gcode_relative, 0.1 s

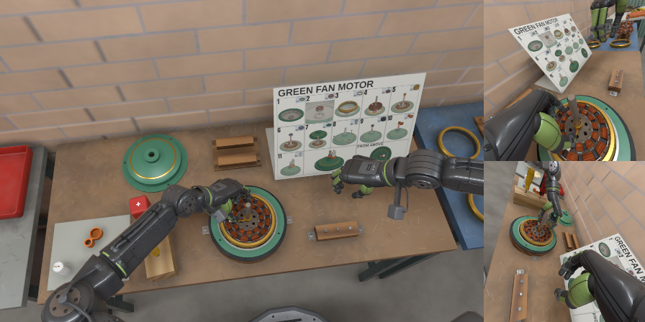R 447 -135 965, -1 -1 -100, 58 81 -1, 24, tips 15 27 125, 24 67 125, 6 66 126, -10 40 66, -21 39 59. L 469 132 870, -24 -33 -91, -75 66 -4, 30, tips 15 -16 124, 15 -77 125, 7 -44 74, -10 -41 65, -22 -39 60. Base. Camera 139 171 1799, 45 -6 -89, -13 -99 0

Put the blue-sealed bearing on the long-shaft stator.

T1 G91 G1 X0.0 Y0.0 Z0.0 A0.0 B0.0 C0.0 S24.7
T2 G91 G1 X10.5 Y12.7 Z11.3 A0.0 B0.0 C0.3 S29.3
